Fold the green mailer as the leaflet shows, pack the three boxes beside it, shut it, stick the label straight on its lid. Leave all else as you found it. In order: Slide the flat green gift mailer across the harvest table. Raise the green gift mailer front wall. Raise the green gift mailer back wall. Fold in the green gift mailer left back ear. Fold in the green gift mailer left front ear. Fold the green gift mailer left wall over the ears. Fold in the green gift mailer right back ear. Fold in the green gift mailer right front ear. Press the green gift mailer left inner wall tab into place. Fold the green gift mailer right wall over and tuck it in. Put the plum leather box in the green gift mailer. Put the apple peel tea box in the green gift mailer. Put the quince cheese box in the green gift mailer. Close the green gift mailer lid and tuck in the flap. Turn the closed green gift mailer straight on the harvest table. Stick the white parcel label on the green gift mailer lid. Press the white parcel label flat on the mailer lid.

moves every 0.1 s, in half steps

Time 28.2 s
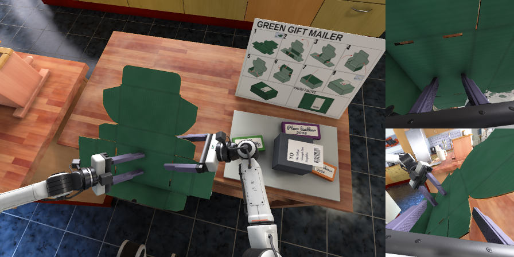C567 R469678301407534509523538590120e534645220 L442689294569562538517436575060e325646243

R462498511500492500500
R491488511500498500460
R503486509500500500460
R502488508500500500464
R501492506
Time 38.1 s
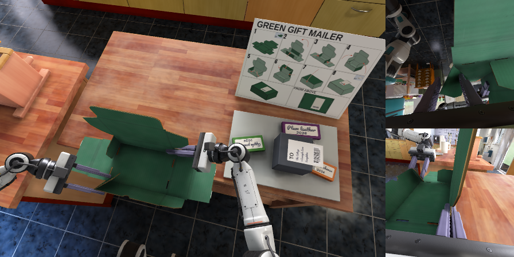C567 R466683305410539518522505598002e534648218 L414685273584551481522500598041e310638229

R501506503 L521494530
L512496529500500500497
L504498512500500500500
hold
L499500502500500500490
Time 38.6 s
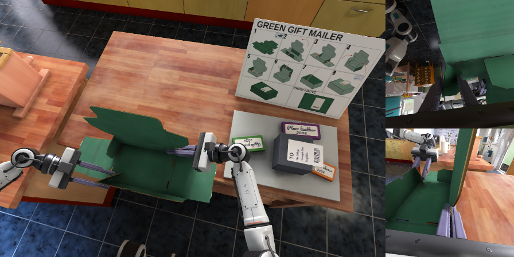C567 R467683305410539518522505597002e534648218 L417684277584550480523500597038e313641232

L499500502500500500490
L499500502500500500490
L500500500500500500490
L500502500500500500491
L500502500500500500491
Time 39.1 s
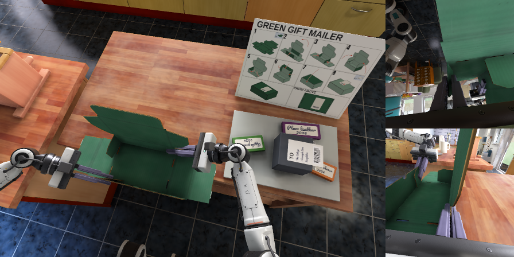C567 R466683305410539519523505597002e534649218 L417684277585550481522500597010e313641232

L501500498500500500495
L501500498499502502495
L501502496497504501540
L501502496497504501540
L501500496497504501540
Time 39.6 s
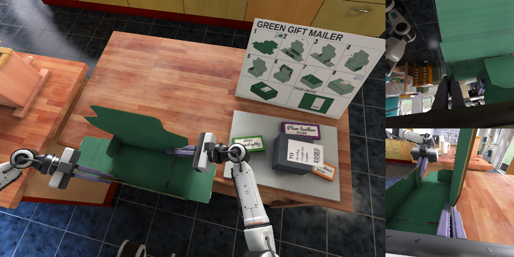C567 R466683305410539519523506597002e534649218 L417684277585550482521500598014e312641232

L498500499500504500536
L499500502500502500500
hold
L494498501500500500506
L463484505
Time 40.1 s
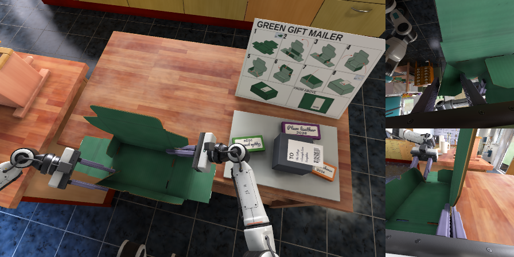C567 R466683305410539519523505597002e534649218 L416684277584550481522500597055e312641232

L427468509500500500505
L410464513499500502500
L409468514499500504507
L412488524503500514500
L415510530505502525506
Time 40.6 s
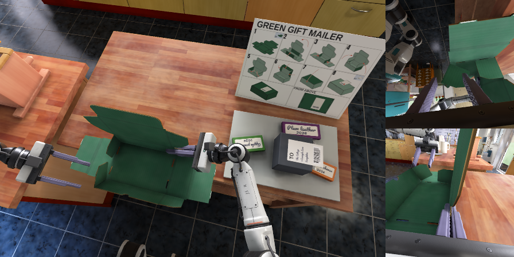C567 R466683305410539519523505597002e534649218 L393676281582554481522500598067e306633226

L417522534506502530500
L418528537507500533506
L420530538507500536500
L421528536507500536507
L421528536508500534500
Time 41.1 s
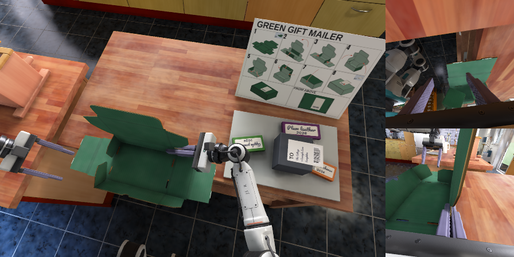C567 R466683305410539519523505597002e534649218 L371683291561578485522501597086e308631229

L425528534508500532500
L454518522506500521500
L486506507502500508500
hold
L502500501
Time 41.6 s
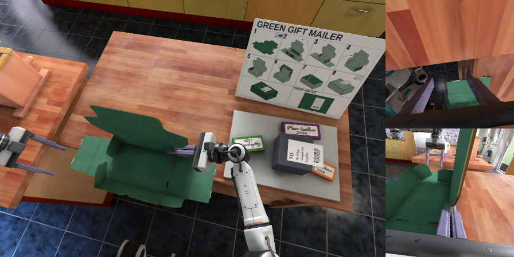C567 R466683305410539519523505597002e534649218 L361687296549587489522500597086e309630231

L503504499
L512518496
L522534493501500503500
L525540490
L527542489e500502500
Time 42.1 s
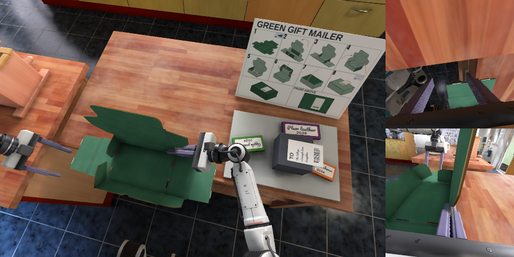C567 R466683305410539519523505597002e534649218 L365693294547587489523500597086e309632231

L525542490502500501500
L524534489502500501508
L522500488508500498500
L522460488517498492517
L523442487519496489500
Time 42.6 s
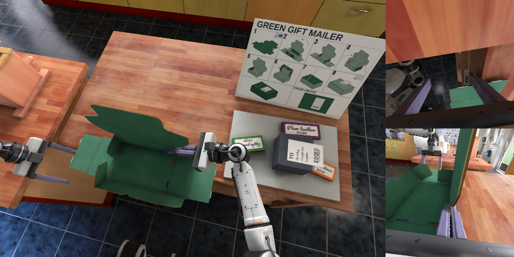C567 R467683305410539519523505597002e534649218 L370696291549587495521493597102e306630227

L527442484518498491512
L533446483519498493500
L537450481519498496508
L541456482519500496500
L544462484518500498504
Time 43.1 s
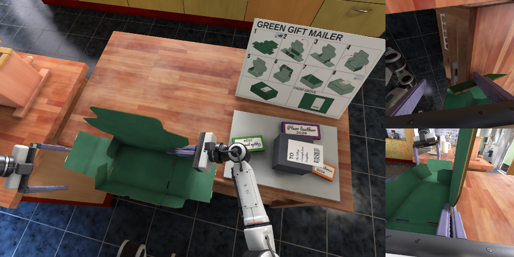C567 R467683305410539518522505597002e534648218 L379681287554583513517474595123e300621216

L548470486517498499500
L550474485516496498500
L552478487513494499500
L555482489508492498500
L556486491507490497500
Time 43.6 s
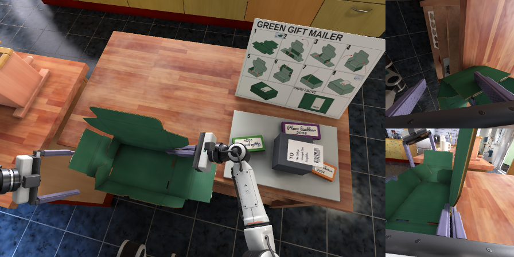C567 R467683305410539518522505597002e534648218 L393674283553580527512461591126e300621216

L556486491504488498500
L557488490503486499500
L555492489504488501500
L553500492507492507500
L547508498511496512475
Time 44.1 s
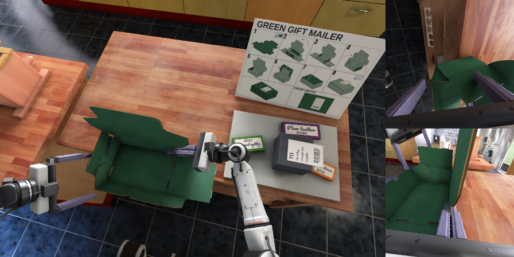C567 R466683305410539518522505597002e534648218 L408672280548579537502456590127e306629228

L532506509516502513500
L517502518518506512460
L508502524519506510460
L507502526518508509460
L507506514502512516500
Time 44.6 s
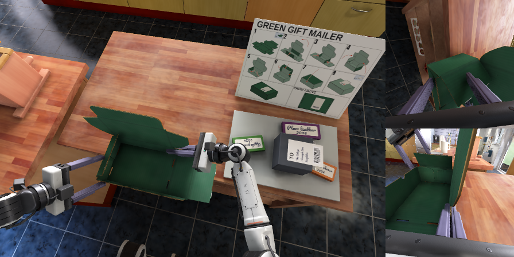C567 R467683305410539519523505597002e534649218 L413672285541577549510442581087e313634236

L509510504488518521482
L512512501482520524500
L511512498476520525486e551492553
L512512496475518524500e552488551
L511512498476518522500
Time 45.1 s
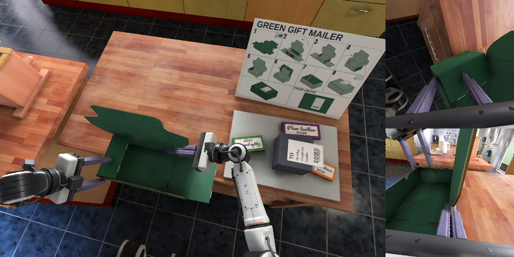C567 R467683305410539519523505597002e534648218 L416674285529591530534461586067e326633249

L508512498476518522500
L506512499476518522500
L503514499476518522500
L500514500478516519500
L497510501485510512500
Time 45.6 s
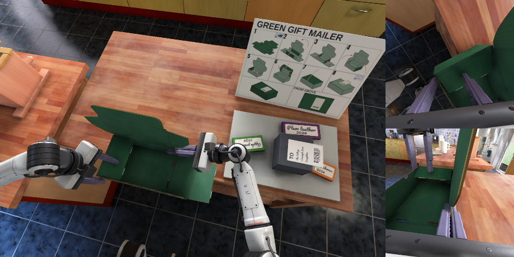C567 R467683305410539519523505597002e534649218 L417676284511599505553489584067e341631259

hold
hold
L486508503496510509526e502484504
L475510505495522518523e509474508
L474510507497530515500e502482504
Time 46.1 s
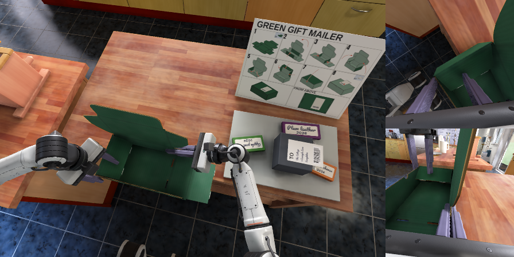C567 R466683305410539520524505597002e534649218 L415677284504600501561497579067e343628260

L477510509502534508518
L483510511505536503500
L483510511506534502495
L485510512506534502500
L485510512506534502495
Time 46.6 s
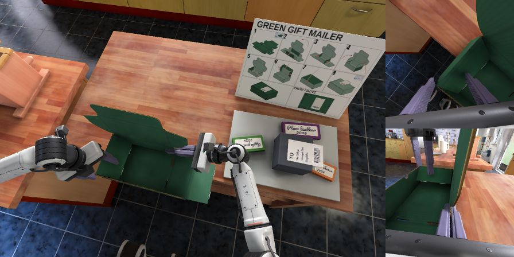C567 R466683305410539520524505597002e534649218 L411678287501600506584496554080e341627259

L491510513508534503500
L495510516510532507496
L498512518512532508500
L500512519513534506496
L498512521513534506500
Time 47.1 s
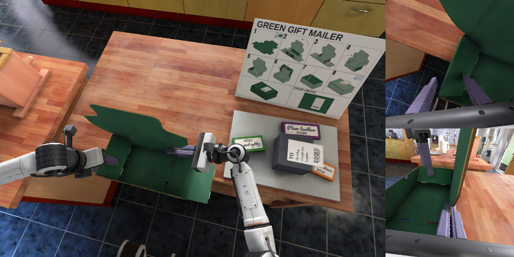C567 R466683305410539520524505597002e534649218 L411680290501599517597495524067e339627259

L498512521513532506497
L500512519513532506500
L500512519513532506494
L500512519513532506500
L498512521516530508495
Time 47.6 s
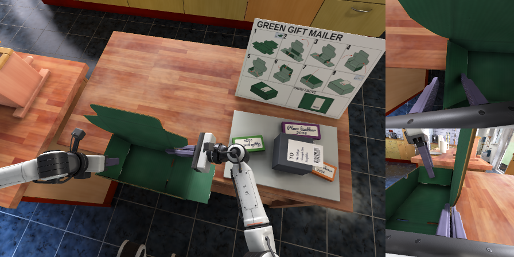C567 R466683305410539520524505597002e534649218 L412682295503596529600499492058e337627258

L498516518522522510500
L500520514528516512495
L500522514531512511500
L501518513529510510495
L500512507518506505500
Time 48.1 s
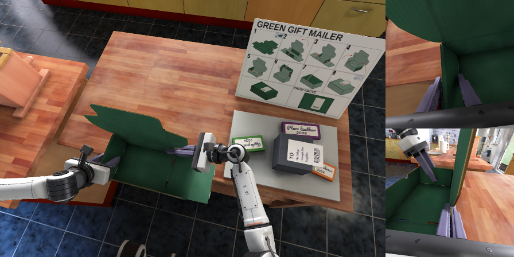C567 R466683305410539520524505597002e534649218 L412686299501586552597512478044e337629257

L501506503506502502495
hold
L496502502499500502495
hold
L496502502499500502495
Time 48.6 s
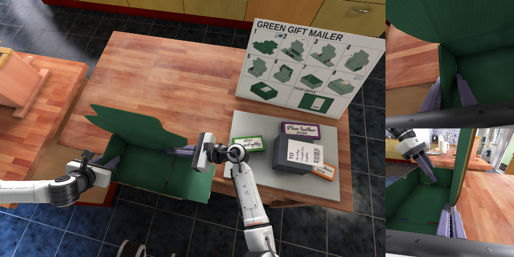C567 R466683305410539520524505597002e534649218 L413686299502584554596513477035e337630257

hold
L497502501501498503495
hold
L496502502499498504495
hold
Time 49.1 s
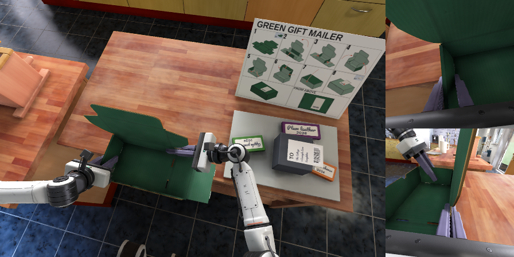C567 R466683305410539520523505597002e534649218 L412686299503584554596512477025e336630256

L499504502499498504495
hold
L499504502499498504495
hold
L502504501499498504495
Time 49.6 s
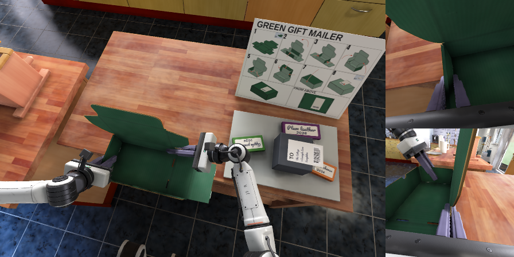C567 R467683305410539520523505597002e534649218 L412686299502584554596512477018e336630256

hold
L503504502501500503495
hold
L502504501499498504495
hold
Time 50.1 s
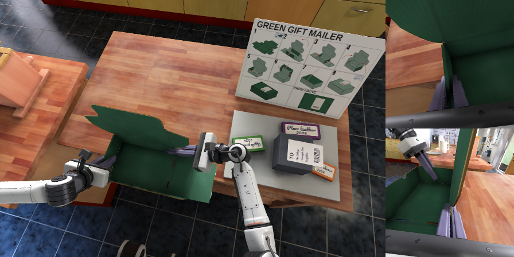C567 R467683305410539519523505597002e534648218 L412686299503584554597511477014e335630256

L502504501500498507504
hold
L501504503
R495506497501500496540 L501504503500498507500
R495506497501500496540 L501504503494498494500
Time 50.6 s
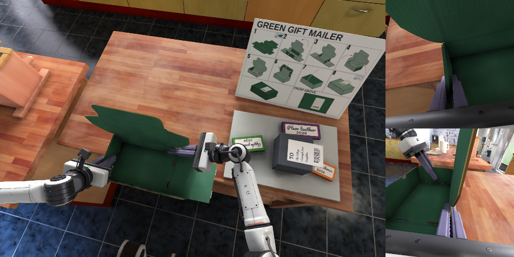C567 R467683305410539520524505597002e535649218 L412686299505584554597510476013e334630255

R495506497499498497540 L501504503488498482500
R494506498499498497540 L499504504491498489504
R497506498499498497540 L499504504496498499504
R500500500501498498531
L501502498
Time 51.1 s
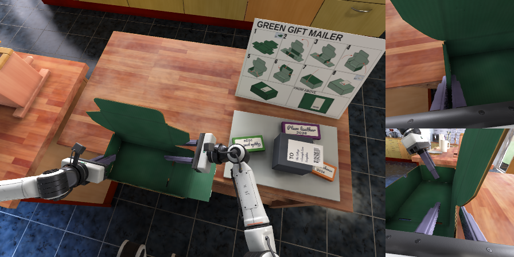C567 R466684305410540519523505597051e534649218 L412686300512586549597500477009e330630253

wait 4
R500498500
hold
hold
R500500500
hold
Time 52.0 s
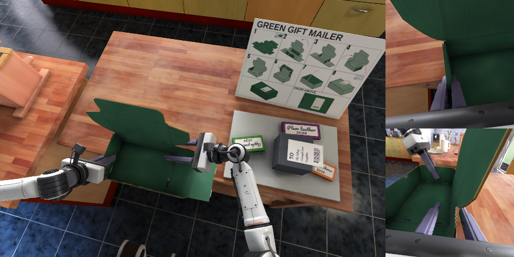C567 R466683305410540519522505597051e534648218 L412686300512586549597500477009e330630253

L499502497
R498502492 L498502489
R499502483499500497500 L497502483
R526502479498504484500e540478479 L496502488
R555502479497506472500
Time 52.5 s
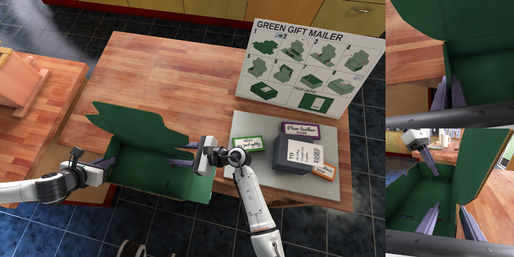C567 R470684301414548520525503597051e539647215 L412686297512586549597500477009e330630253

R568502478494508465500
R564504475494508465500
R549504465495508471500
R528504451496508481500
R487502443498508492500
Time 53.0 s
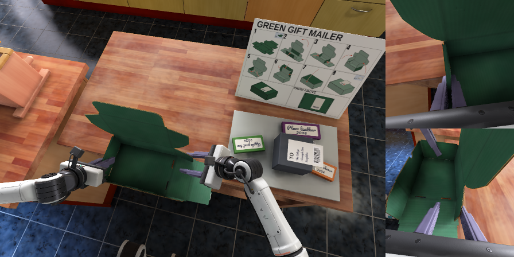C567 R482685291431569525534500594051e552636205 L412686297512586549597500476009e330630252

R450502445501510503500
R425502458504510515500
R417502476507510522500
R425500512510510525500
R437498545511510524500
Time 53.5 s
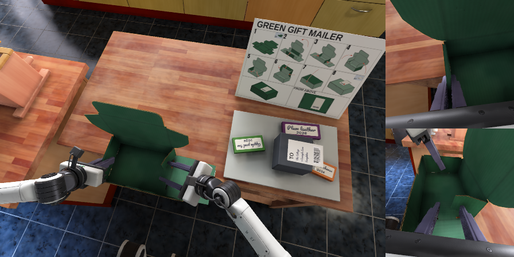C567 R463685287425555536543500590051e555641199 L411686297511586549597500477009e329630252

R459498559509508516500
R484494549504506508500
R531480515501504503500
R571466480
R587460459
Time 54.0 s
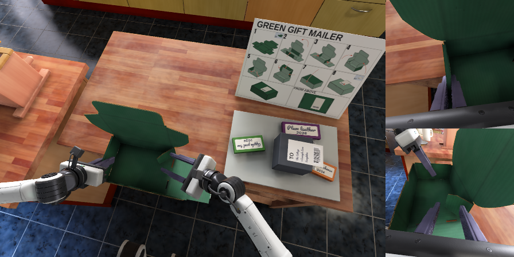C567 R469679291424550541547500588051e554643199 L412686297511586549597500477009e330630253

R579464449499498497500
R560476432497492493500
R541486412495486489503e534460441
R531492403494482487500e530460441
R526494400494482484500
